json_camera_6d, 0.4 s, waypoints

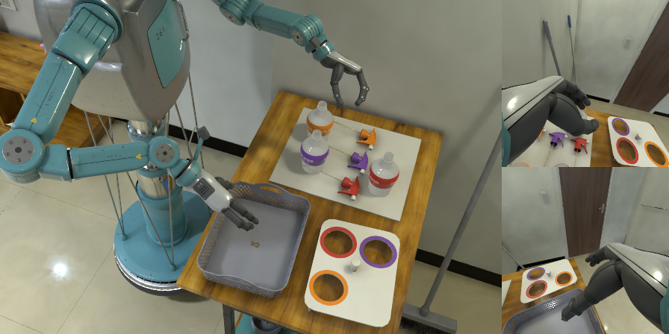R -23 84 1245, 55 28 79, 46 69 -56, 96, tips 15 -12 123, 21 106 124, 4 106 125. L 264 -178 1449, 4 100 1, -99 4 -12, 33, tips 16 -24 124, 21 -71 125, 4 -74 125. Base. Camera 2151, 0 -64 -77
{"right": {"position": [-0.023, 0.084, 1.245], "rotation": [0.699, -0.672, -0.246, 0.460, 0.685, -0.565], "gripper": 0.096, "thumb": [0.015, -0.012, 0.123], "index": [0.021, 0.106, 0.124], "middle": [0.004, 0.106, 0.125]}, "left": {"position": [0.264, -0.178, 1.449], "rotation": [0.121, 0.002, -0.993, -0.992, 0.044, -0.121], "gripper": 0.033, "thumb": [0.016, -0.024, 0.124], "index": [0.021, -0.071, 0.125], "middle": [0.004, -0.074, 0.125]}, "base": [0.000, 0.000, 0.000]}

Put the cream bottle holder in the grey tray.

{"right": {"position": [-0.023, 0.084, 1.244], "rotation": [0.706, -0.667, -0.238, 0.456, 0.685, -0.568], "gripper": 0.096, "thumb": [0.015, -0.012, 0.123], "index": [0.021, 0.106, 0.124], "middle": [0.004, 0.106, 0.125]}, "left": {"position": [0.299, -0.163, 1.435], "rotation": [0.152, 0.074, -0.986, -0.977, 0.164, -0.138], "gripper": 0.040, "thumb": [0.015, -0.020, 0.124], "index": [0.021, -0.075, 0.125], "middle": [0.004, -0.075, 0.125]}, "base": [0.000, 0.000, 0.000]}
